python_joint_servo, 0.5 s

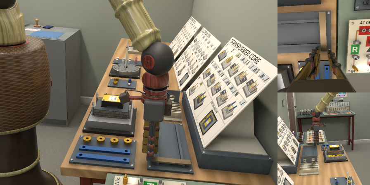R joints 59 56 6 74 2 41 -35, 418 -620 42, 4 -2 -100, -43 -90 0, 23. Torso joints 303. Base. Camera 113 -1156 498, 39 83 -41, 92 -39 9
arm.servo_j([1.021, 0.981, 0.111, 1.296, 0.036, 0.717, -0.608])
arm.gripper.move(0.023)
torso.move(0.303)
base.move(0.000, 0.000, 0.000)

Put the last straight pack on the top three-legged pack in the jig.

arm.servo_j([1.022, 0.999, 0.116, 1.285, 0.036, 0.705, -0.610])
arm.gripper.move(0.000)
